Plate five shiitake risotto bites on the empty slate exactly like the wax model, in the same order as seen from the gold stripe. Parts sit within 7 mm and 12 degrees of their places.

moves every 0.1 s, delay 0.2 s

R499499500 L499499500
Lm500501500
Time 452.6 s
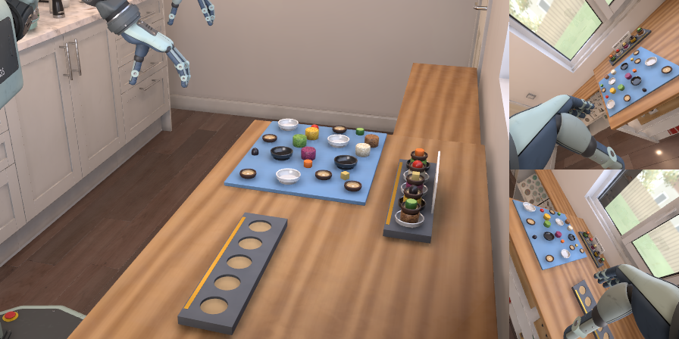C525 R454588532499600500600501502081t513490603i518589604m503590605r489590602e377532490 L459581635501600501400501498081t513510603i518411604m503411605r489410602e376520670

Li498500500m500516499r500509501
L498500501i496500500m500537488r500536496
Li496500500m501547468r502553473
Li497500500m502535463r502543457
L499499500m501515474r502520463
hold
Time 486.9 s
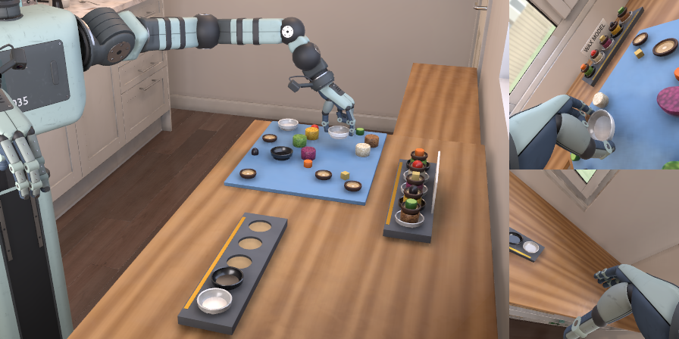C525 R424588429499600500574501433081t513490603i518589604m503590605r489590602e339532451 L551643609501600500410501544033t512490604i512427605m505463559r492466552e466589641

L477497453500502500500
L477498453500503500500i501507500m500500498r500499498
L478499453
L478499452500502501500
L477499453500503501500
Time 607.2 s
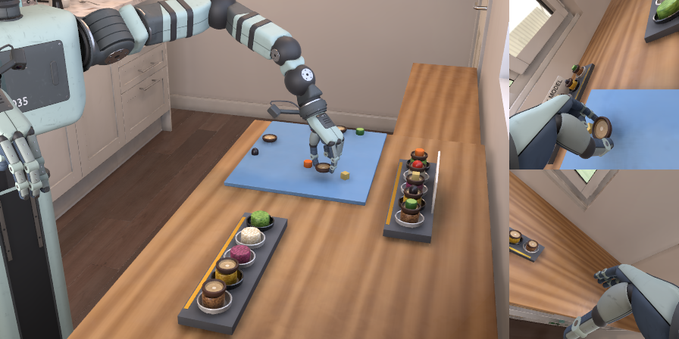C525 R424588429499600500574501433081t513490603i518589604m503590605r489590602e339532451 L539646564501600500433501574022t513486604i512440605m505463558r492466551e476573629

L477483458501502500500
L475492455
L475496454500501500500
L475498456499502500500
L474499455
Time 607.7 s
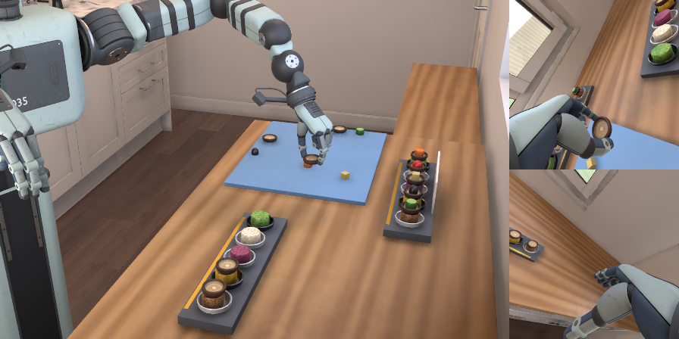C525 R424588429499600500574501433081t513490603i518589604m503590605r489590602e339532451 L530635546501600500434501575022t513486604i512440605m505463558r492465551e480565622

L474499455500502500500e510488460
L475499455
L475500454500501500500
L475499454499502500500
L475499455
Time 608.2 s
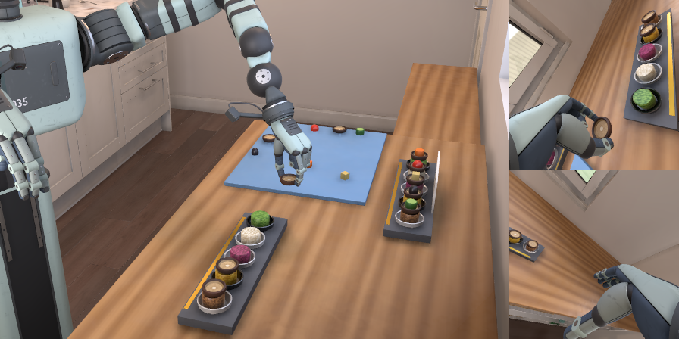C525 R424588429499600500574501433081t513490603i518589604m503590605r489590602e339532451 L517634521501600500437501577022t513486604i512440605m505463558r492465551e485557602

L475500456500501500500
L476501457500502500500e497500454
L477501459e495503458
L479503463500501500500e493504461
L483505469500502500500
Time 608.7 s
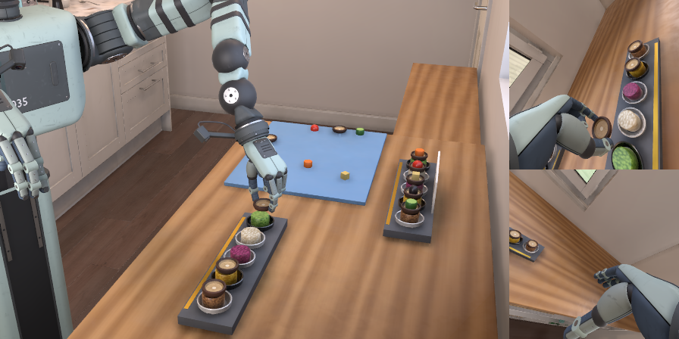C525 R424588429499600500574501433081t513490603i518589604m503590605r489590602e339531451 L504635496501600500439501579022t513486604i512440605m505463558r492465551e485553577

L486506476
L489506483499501500500
L493507489
L496506494
L498504497
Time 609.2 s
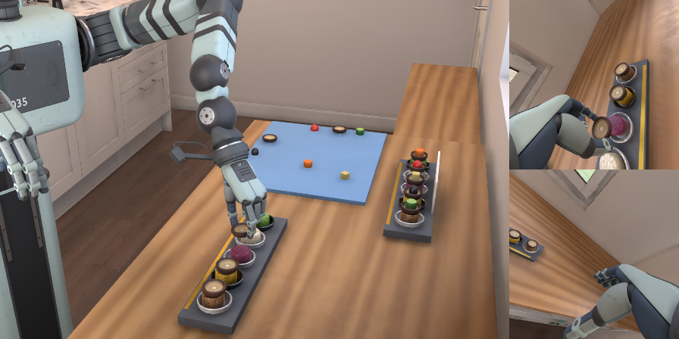C525 R424588429499600500574501433081t513490603i518589604m503590605r489590602e339532451 L495638480501600500441500581022t513486604i512440605m505463558r492465551e482555561

L499501499
hold
hold
hold
hold
L500500502
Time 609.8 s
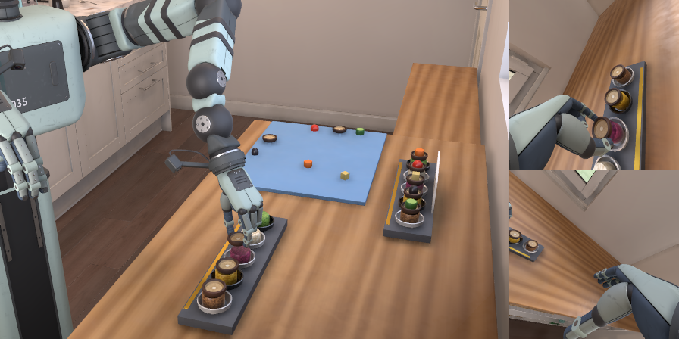C525 R424588429499600500574501433081t513490603i518589604m503590605r489590602e339532451 L494640477501600499441501581022t513486604i512440605m505463558r492465551e481556558

L501500503
hold
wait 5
L500503500
L500507500
L499507500
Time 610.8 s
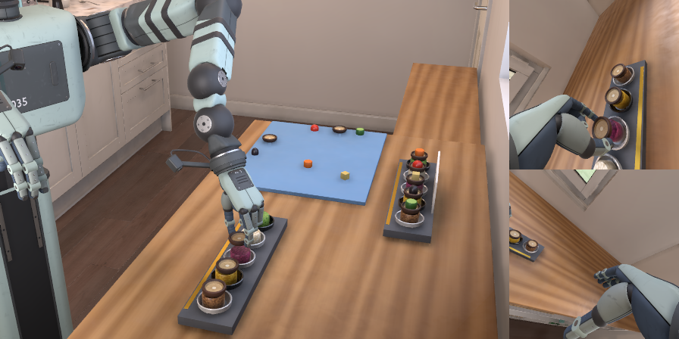C525 R424588429499600501574501433081t513490603i518589604m503590605r489590602e339532451 L495640478501600499441501581022t513486604i512440605m505463558r492465551e481556558

L499505501t501496500i501503500
L499502501t500499500i500501500
Lt500501500i499500500
L499500501i500499500
Lt500501500
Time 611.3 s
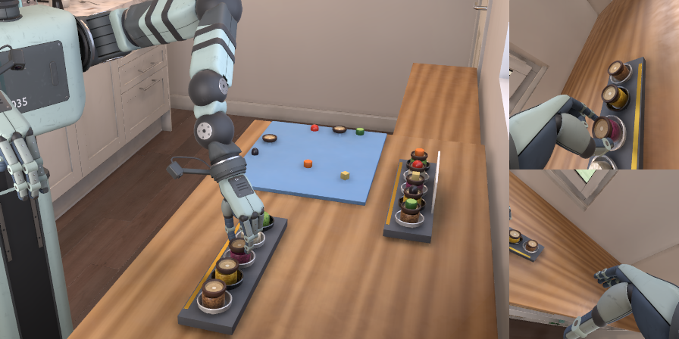C525 R424588429499600501574501433081t513490603i518589604m503590605r489590602e339532451 L495643477501600500441501581023t513486605i512439606m505463558r492465551e481558557

Lt500501500i500499500
L500499501t500503500i500497500
Lt500505500i500493500m500500501r500500501
Lm500500503r500501503
Lt500502500m500500503r500501503
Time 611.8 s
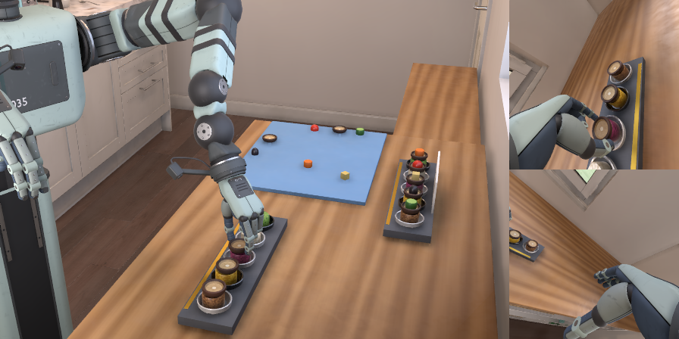C525 R424588429499600500574501433081t513490603i518589604m503590605r489590602e339532451 L495643477501600499441501581026t512488604i512437606m505463558r492465551e481558557

L500498501t500499500m500500503r500500503
L500493501t500499500r500500502
L499488503
L500483510
L502481519500499500500t500502500i500498500
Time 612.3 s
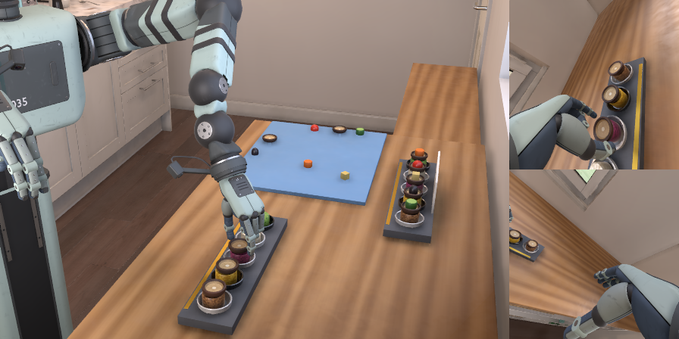C525 R424588429499600501574501433081t513490603i518589604m503590605r489590602e339532451 L495642477501600499441501581032t512491604i512431606m505464562r492466555e481558557

L504486534500497500500t500503500i500496500
L505492547500496500500
L506496554500496500500e510499547
L506498557500497500500
L506499556501497500500
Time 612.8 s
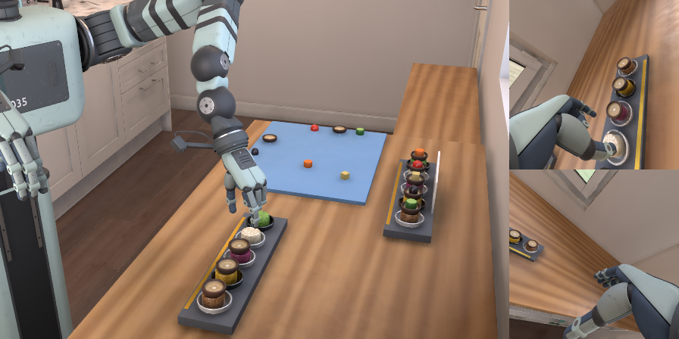C525 R424588429499600501574501433081t513490603i518589604m503590605r489590602e339532451 L496635491501600499438501579035t512493605i512428606m505464562r492466555e483552571

L506499555501496500500
L505499555500496500500
L505499556500496500500
L506499556501496500500
L506499556501497500500e483535560
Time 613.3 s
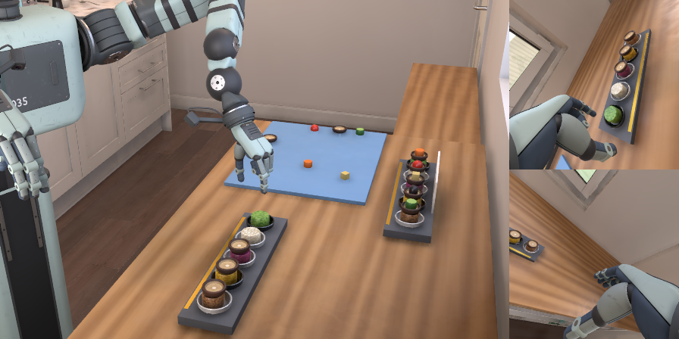C525 R424588429499600501574501433081t513490603i518589604m503590605r489590602e339532451 L500634521501600499433501574036t512494604i512427606m505464562r492466555e484554601

L506500555500497500500e477548560
L506499555500496500500
L505499554500496500500
L505499554500496500500e463562531
L506500555501496500500e463545523
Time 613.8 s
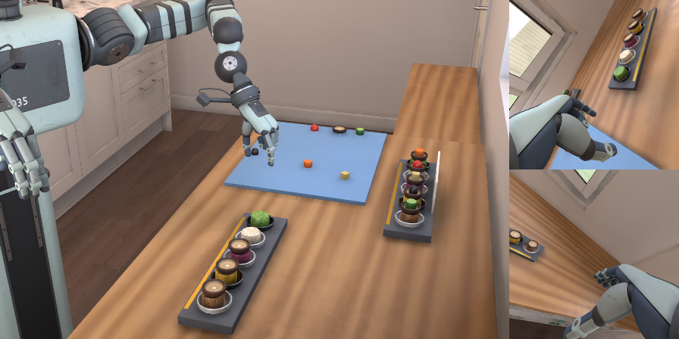C525 R424588429499600500574501433081t513490603i518589604m503590605r489590602e339532451 L503634552501600499428501569036t512494604i512427606m505464562r492466555e472576635

L506500557502496500500e462526522
L506499557501496500500e462513520
L506499557501496500500e462504520
L506500556501496500500e465494518
L505502554501496500500e466488517
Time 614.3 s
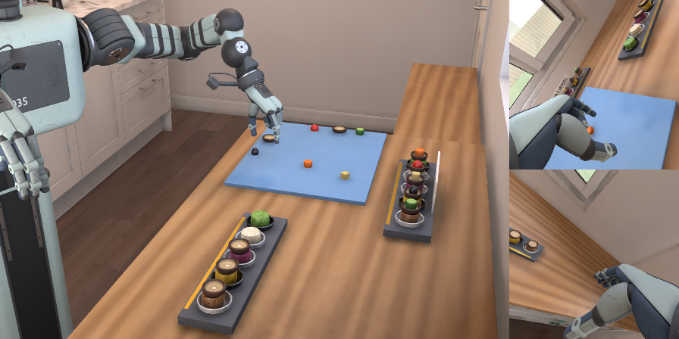C525 R424588429499600501574501433081t513490603i518589604m503590605r489590602e339532451 L505635578501600499424501565036t512494604i512427606m505464562r492466555e451599649

L505505550500496500500e469487514
L505508544500496499500e478492508
L504512536501496499500
L502515527501496500500
L501516518500497500500
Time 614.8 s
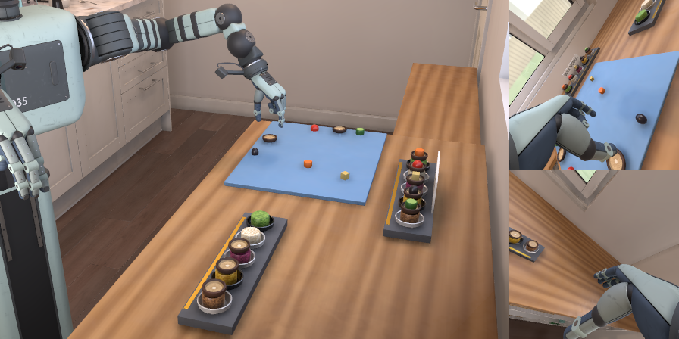C525 R424588429499600500574501433081t513490603i518589604m503590605r489590602e339532451 L509637610501600499419501559036t512494604i512427606m505464562r492466555e433595657

L500514511500498500500
L499509505
L499505502
L499502501
hold
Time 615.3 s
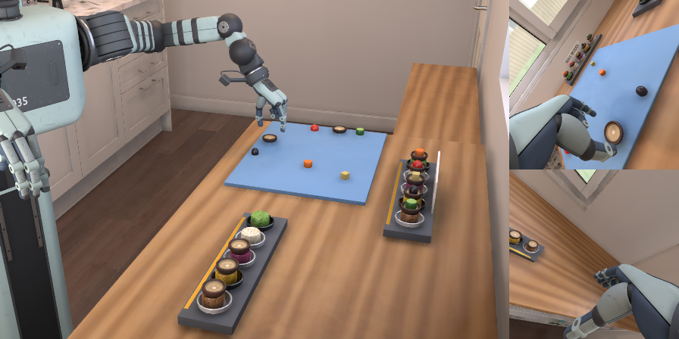C525 R424588429499600500574501433081t513490603i518589604m503590605r489590602e339532451 L510645619500600500416500555036t512494604i512427606m505464562r492466555e429597657

hold
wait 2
L498499498
hold
hold
L498499500
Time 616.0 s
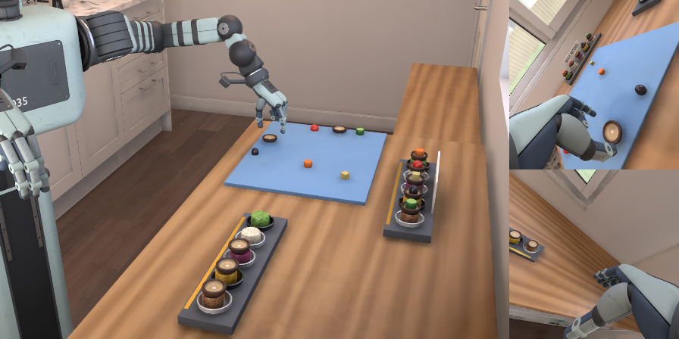C525 R424588429499600500574501433081t513490603i518589604m503590605r489590602e339532451 L510646619501600500416500555036t512494604i512427606m505464562r492466555e429597657

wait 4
L499499500
hold
hold
L497505501t500498500i500502500
L496511501t500497500i501500500
L497512501t501495500i501503500m500500498r500500499
L498511500t500498500i500501500m500500501r500500501
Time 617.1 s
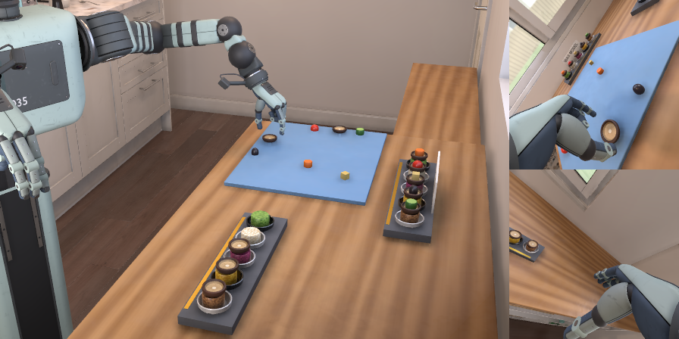C525 R424588429499600500574501433081t513490603i518589604m503590605r489590602e339532451 L509648619500600500416500555035t512493604i512428606m505464562r492466555e428597657

L499507500t500496500i500504500m500500501
L499504500t500496500i500504500r500500501
hold
Lt500496500i500505500
Lt500496500i500505500
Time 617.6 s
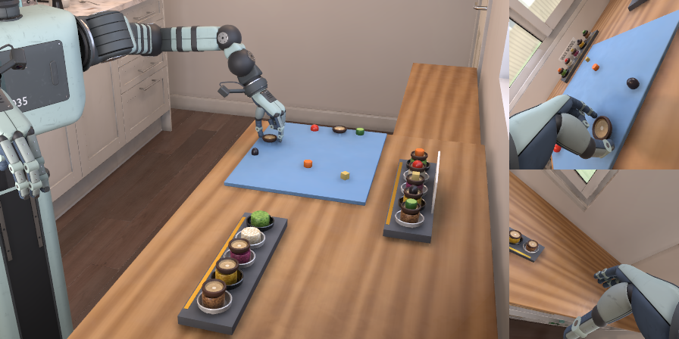C525 R424588429499600500574501433081t513490603i518589604m503590605r489590602e339532451 L509652619500600500416500555027t513487604i513432606m505464562r492466556e427599657

Lt500496500i500505500
Lt500496500i500506500
Lt500498499i500504499m500500499r500500499
Lt500497499i500505499m500500498r500500498
Lt500494499i500506499m500500497r500500497
L499498500m500500497
L499492500r500500498
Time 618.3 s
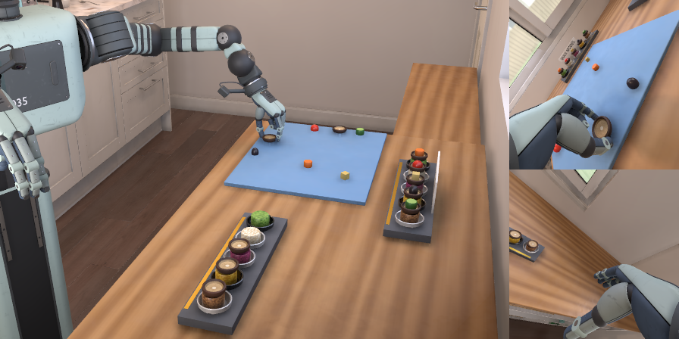C525 R424588429499600500574501433081t513490603i518589604m503590605r489590602e339532451 L509652619501600500416500555022t513485604i513438605m505463562r492466555e427599657

L499484499
L498474496
L497468490i501505499m500500499r500499499
L496469475
L496474460
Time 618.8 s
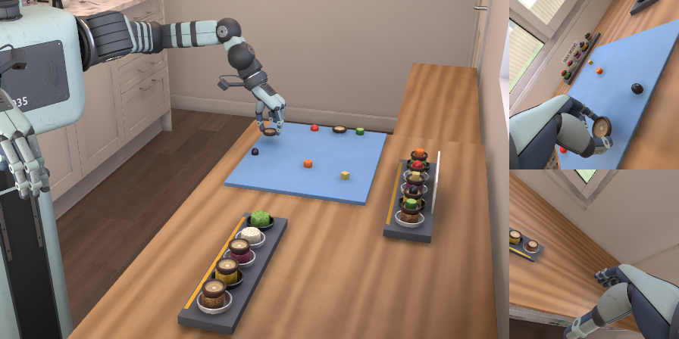C525 R424588429499600500574501433081t513490603i518589604m503590605r489590602e339532451 L509646618501600500416501555020t513484604i512438605m505463559r492466552e428597657

L495483451
L494492448
L494496447
L494498447
L494499447
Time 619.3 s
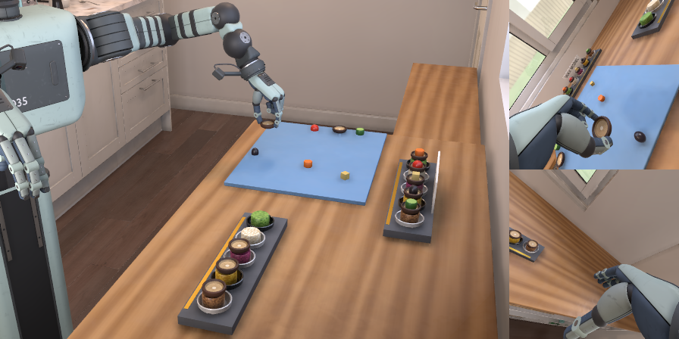C525 R424588429499600500574501433081t513490603i518589604m503590605r489590602e339532451 L507635597501600500416500555020t513484604i513438605m505463558r492465551e440592655

L494500447
L493500446
L493500446
L494499447
L494499447
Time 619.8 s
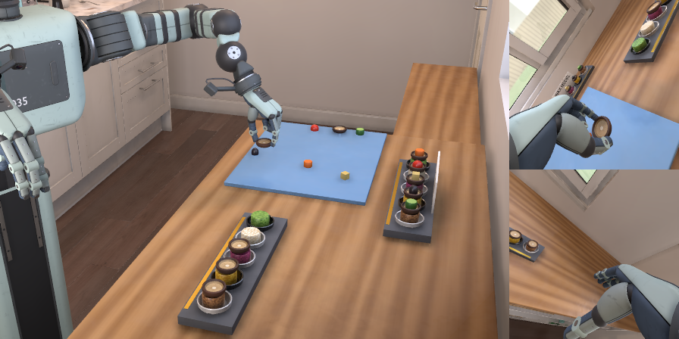C525 R424588429499600500574501433081t513490603i518589604m503590605r489590602e339532451 L505634568501600500416501555020t513484604i513438605m505463558r492465551e463583643

L494499447
L494499447
L494499446
L494500447
L494500447
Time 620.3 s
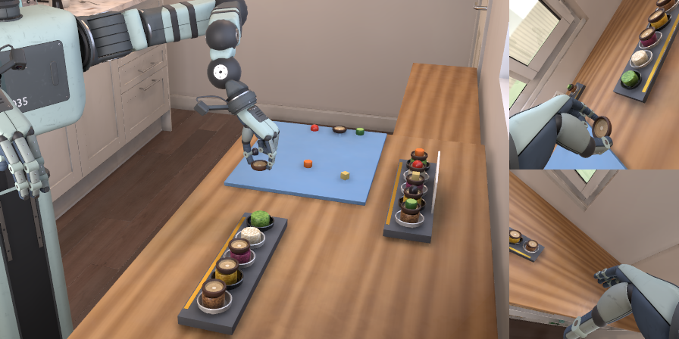C525 R424588429499600500574501433081t513490603i518589604m503590605r489590602e339532451 L503634538501600500416501555020t513484604i513438605m505463558r492465551e484571615

L494500448e504486441
L494501452
L495502456
L496505464
L497506471
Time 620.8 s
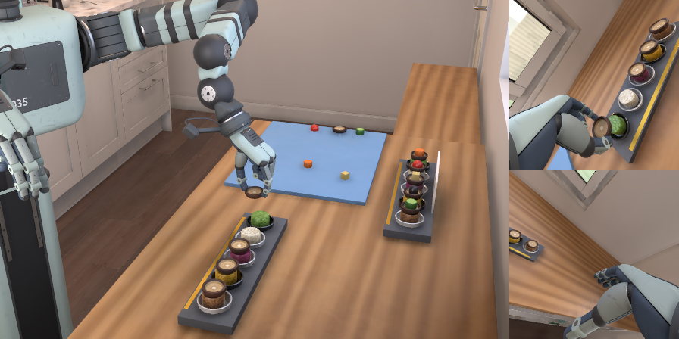C525 R424588429499600500574501433081t513490603i518589604m503590605r489590602e339532451 L500635509501600500416501555020t513484604i513439605m505463558r492465551e489564583

L497507479
L498507486
L499506493
L499504497
L499502500
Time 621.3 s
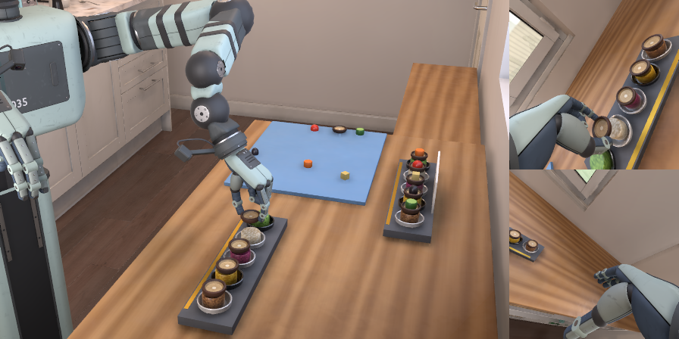C525 R424588429499600500574501433081t513490603i518589604m503590605r489590602e339532451 L499638494501600500416501555020t513484604i513439605m505463558r492465551e487565568

hold
hold
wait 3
L500499502
hold
hold
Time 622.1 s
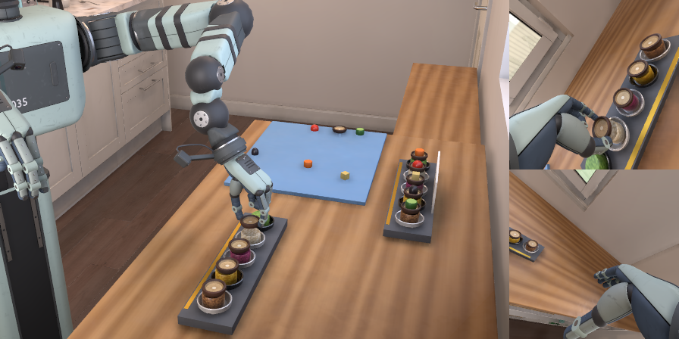C525 R424588429499600500574501433081t513490603i518589604m503590605r489590602e339532451 L499640493501600500416501555020t513484604i513439605m505463558r492465551e487566567

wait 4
L499503501
L499507501
L499507501
L499504501t500496500i500503500
L499502501t500499500i500501500
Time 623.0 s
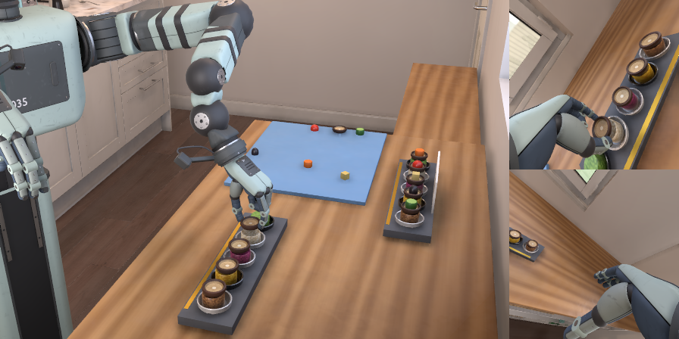C525 R424588429499600500574501433081t513490603i518589604m503590605r489590602e339532451 L499641493501600500416501555020t513484604i513439605m505463558r492465551e487567567

L499501501t500501500i500499500
hold
L500500501t500501500
Lt500501500i500499500
Lt500503500i500497500
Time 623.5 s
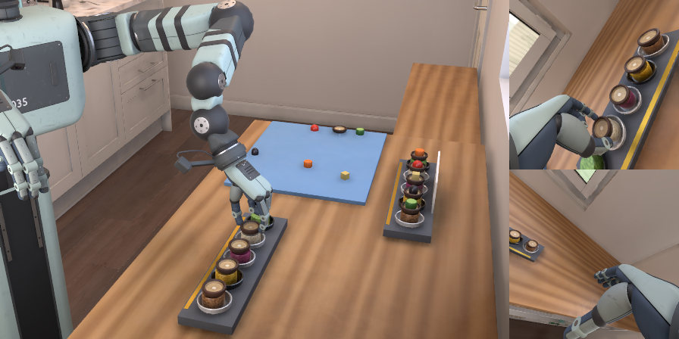C525 R424588429499600500574501433081t513490603i518589604m503590605r489590602e339532451 L499643493501600500416501555022t513485604i512437605m505463558r492465551e487568567

Lt500506500i500494500m500500501r500500501
Lt500505500m500500503r500501503
hold
L499498501m500500503r500501502
L499494501r500500501
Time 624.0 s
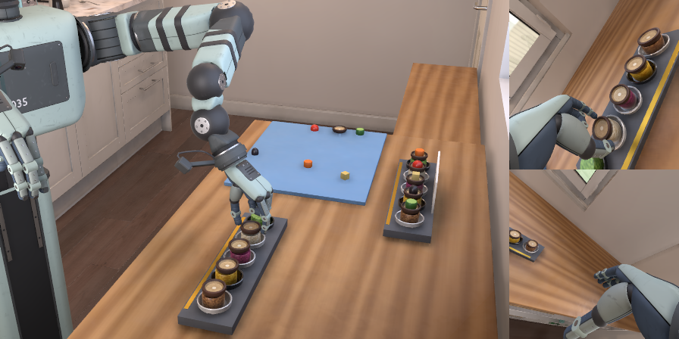C525 R424588429499600500574501433081t513490603i518589604m503590605r489590602e339532451 L499643493501600500416501555028t512489605i512433605m505463558r492465552e487568567

L500488502r500500501
L502483509500498500500e501495507
L506481517500496500500t500501500i500498500
L512486531500494500500t500503500i500496500
L518491543500492500500
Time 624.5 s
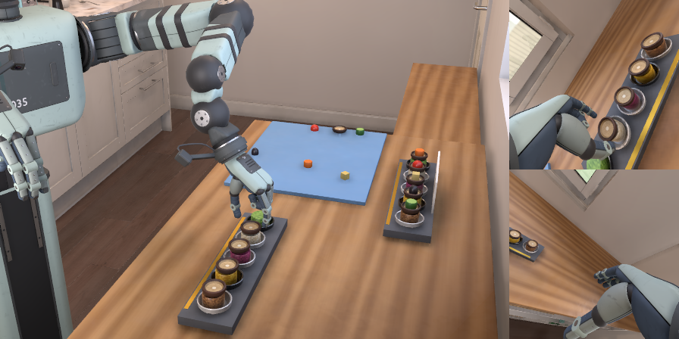C525 R424588429499600501574501433081t513490603i518589604m503590605r489590602e339532451 L499639494501600500416501554031t512491604i512431605m505464562r492466555e487566568

L520496550500491500500e503494540
L520499552500491500500e501496542
L520499551500492500500
L521499551501492500500
L521499552501491500500
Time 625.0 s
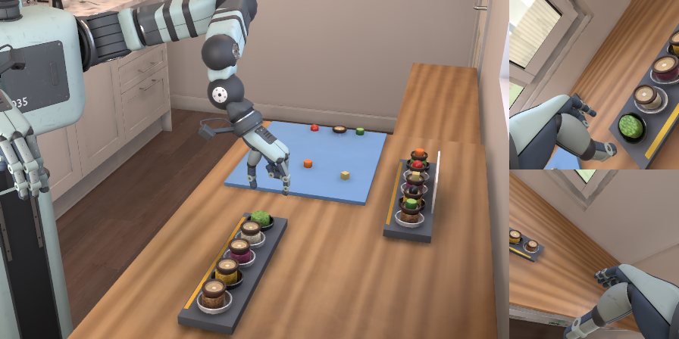C525 R424588429499600500574501433081t513490603i518589604m503590605r489590602e339532451 L509635517501600499409501541036t512494605i512427605m505464562r492466555e489563588

L520499551500491500500
L520500551500492500500
L520500551500492500500
L520499551500491500500
L520499551501491500500
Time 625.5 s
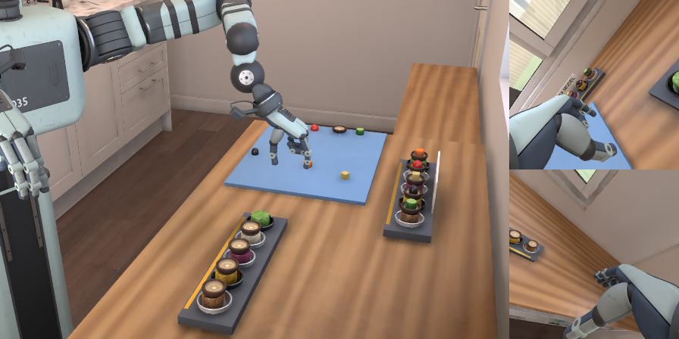C525 R424588429499600501574501433081t513490603i518589604m503590605r489590602e339532451 L520635545501600500404501526036t512494605i512427605m505464562r492466555e484567613

L521499551501491500500
L520499550500492500500
L520499551500492499500
L520499551500491499500
L520498550501491500500
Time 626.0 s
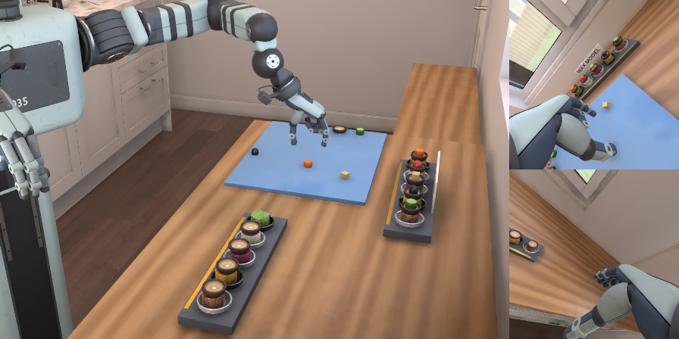C525 R424588429499600500574501433081t513490603i518589604m503590605r489590602e339532451 L530635570500600500401500512036t512494605i512427605m505464562r492466555e475576632

L521498550501491500500
L521499550500491499500
L520499551500491499500
L519500551501492499500
L519502549501492499500
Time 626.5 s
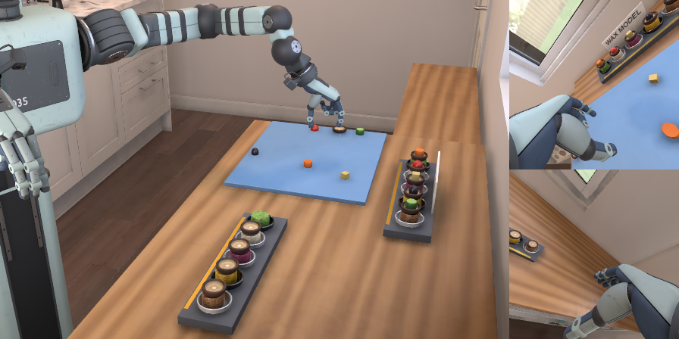C525 R424588429499600500574501433081t513490603i518589604m503590605r489590602e339532451 L543635601500600500400500494036t512494604i512427605m505464562r492466555e467583640

L518505546500491499500
L516509541500491500500
L512513532501491500500
L509515524501492499500
L505514515500493499500
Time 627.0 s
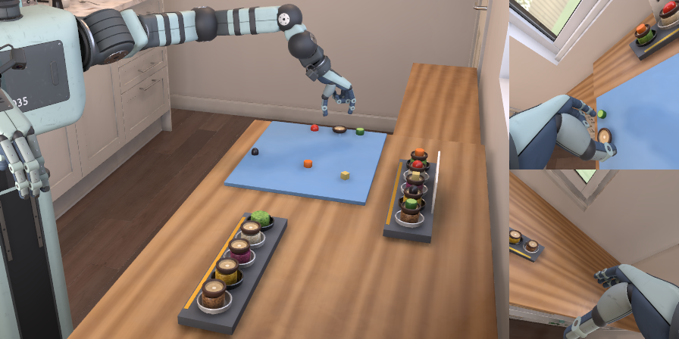C525 R424588429499600500574501433081t513490603i518589604m503590605r489590602e339532451 L553638627500600500402500478036t512494604i512427605m505464562r492466555e465585642

L502512510500495499500
L501508505
L499506502500499500500
L499502500
hold
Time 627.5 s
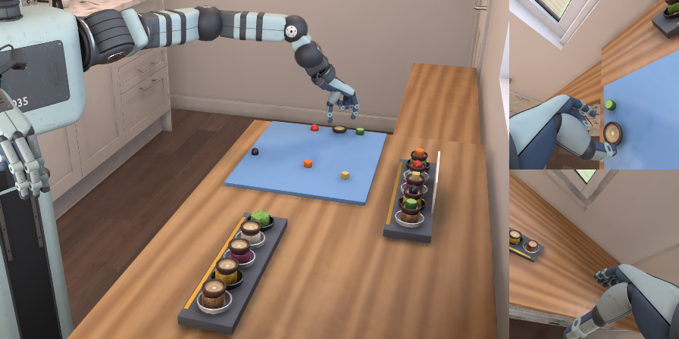C525 R424588429499600500574501433081t513490603i518589604m503590605r489590602e339532451 L557645635501600501405501468036t512494604i512427605m505464562r492466555e467584640

hold
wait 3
L497498499
hold
hold
hold
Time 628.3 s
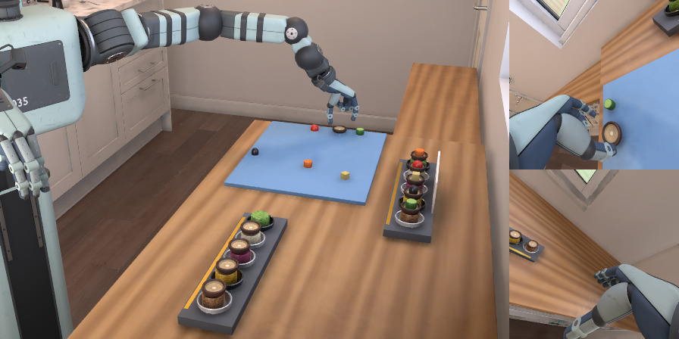C525 R424588429499600500574501433081t513490603i518589604m503590605r489590602e339532451 L557646635500600500406501467036t512494604i512427605m505464562r492466555e467584640

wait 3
L497504499t500499500
L495510499t500495500i500505500m500500499r500500499
L495512500t500498500i500501500m500500501r500500501
L497510500t500498500i500502500r500500501
L499506500t500496500i500504500m500500499r500500499
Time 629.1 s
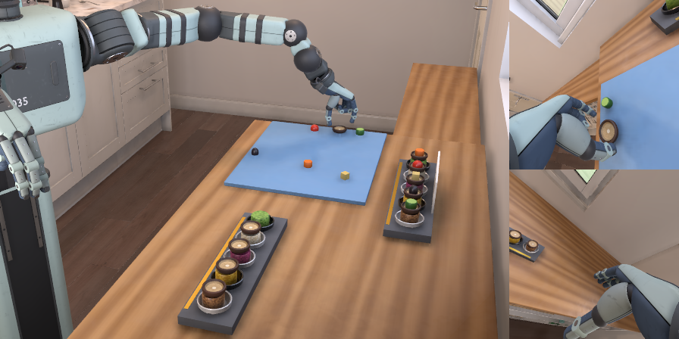C525 R424588429499600500574501433081t513490603i518589604m503590605r489590602e339532451 L556648635500600501406501467035t512493604i512427605m505464562r492466555e467584640

L499503499t500498500i500503500m500499500r500499500
Lt500496500i500505500m500500501r500500501
Lt500496500i500505500m500500501r500500501
Lt500496500i500505500
Lt500496500i500505500
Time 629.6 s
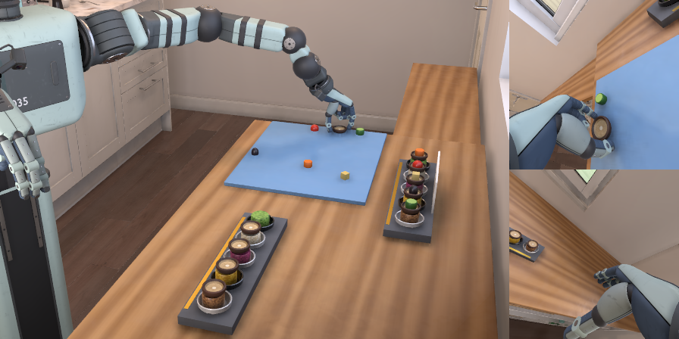C525 R424588429499600500574501433081t513490603i518589604m503590605r489590602e339532451 L556652635500600500406501467028t512488605i512433605m505463562r492466555e467584640

Lt500500499i500501500
Lt500496499i500505499m500500498r500500498
Lm500500497
Li501505499r500500497
L499497500t500495500m500500497
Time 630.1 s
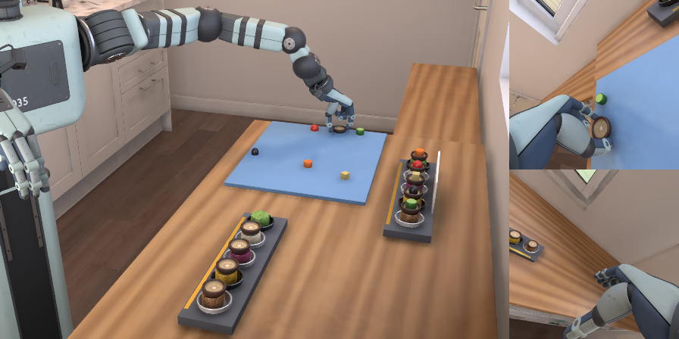C525 R424588429499600500574501433081t513490603i518589604m503590605r489590602e339532451 L556652635500600500406501467023t513486604i512437605m505463562r492466555e467584640

L499491500r500500498
L498483500i500503500m500500498r500499498
L497475497500502500500
L495469490500504500500
L489469476500507500500
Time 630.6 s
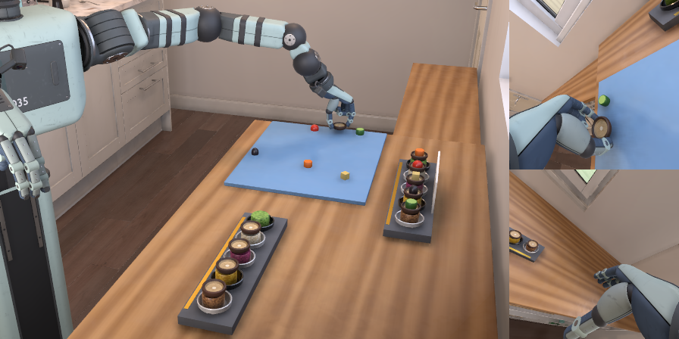C525 R424588429499600500574501433081t513490603i518589604m503590605r489590602e339532451 L556649635501600500406501467022t512485604i513438605m505463558r492466552e466584641

L483473463500509500500
L479482456500509500500
L478491452500509500500
L478497451500510501500
L478499451500510501500
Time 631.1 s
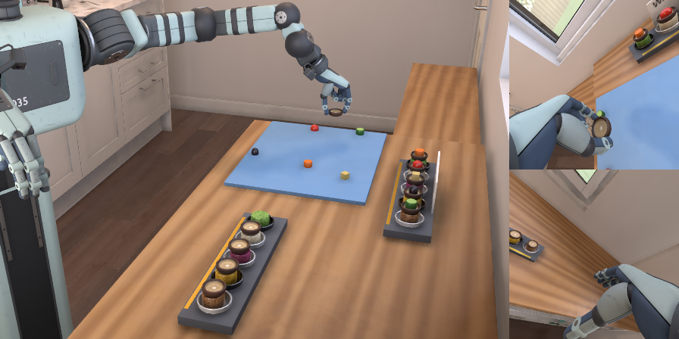C525 R424588429499600500574501433081t513490603i518589604m503590605r489590602e339532451 L551635623501600500402501478022t512484604i512438605m505463557r492465551e464585642

L477500451500509500500
L477499451500509500500
L477499451499510501500
L478499450499510501500
L478499450500509500500
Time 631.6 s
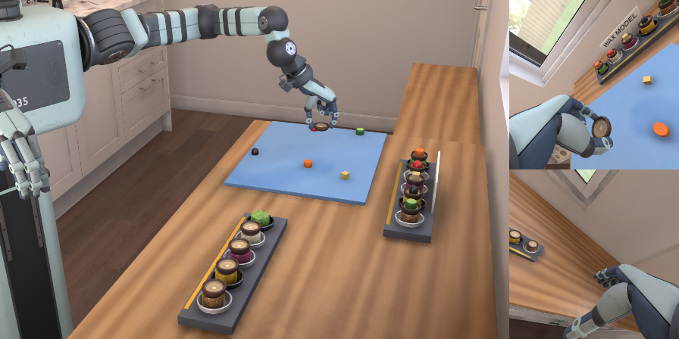C525 R424588429499600500574501433081t513490603i518589604m503590605r489590602e339532451 L538634593501600501400501497022t512484604i512438605m505463557r492465551e468582639

L478499451500509500500
L478500452499510500500e518486475
L478499452499510500500e518487471
L477499451500510501500e518485467
L478498451500509500500e517485464
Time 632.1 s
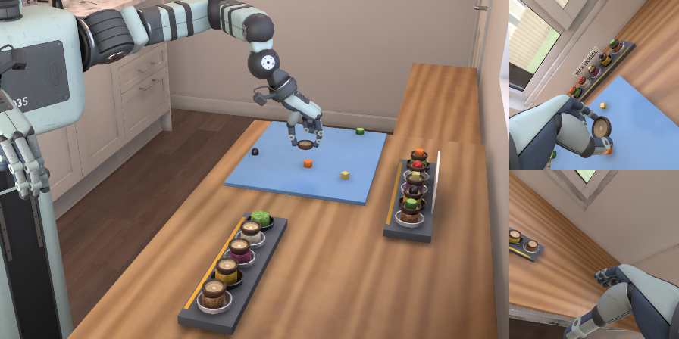C525 R424588429499600500574501433081t513490603i518589604m503590605r489590602e339532451 L527634566501600501401501515022t512484604i512438605m505463557r492465551e477573628

L477499451500509500500
L478499451500509500500
L478499451499510500500
L478500452499510500500
L480502456500510500500
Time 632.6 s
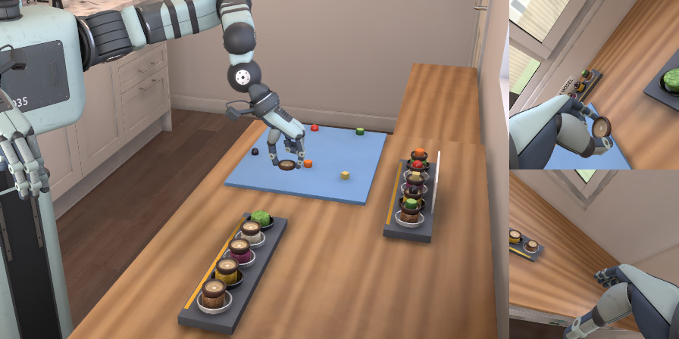C525 R424588429499600500574501433081t513490603i518589604m503590605r489590602e339532451 L516634539501600501405501532022t512484604i512438605m505463557r492465551e486565608

L482503460500509500500e504500464
L484505466500509500500
L487506473499509500500
L491506481499508500500
L494507488499506500500
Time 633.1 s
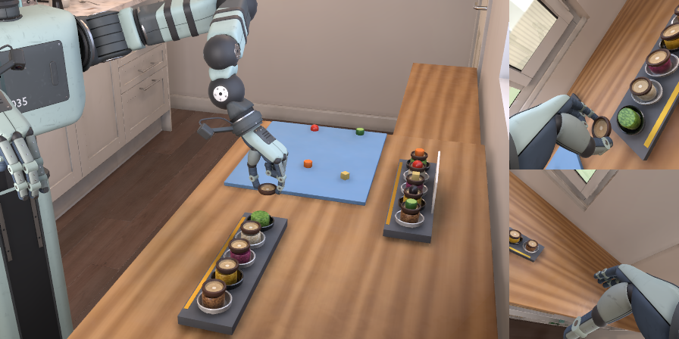C525 R424588429499600500574501433081t513490603i518589604m503590605r489590602e339532451 L506636515501600501413501549022t512484604i512438605m505463557r492465551e489563588

L496506493
L498504497
L498502499
hold
L499499501
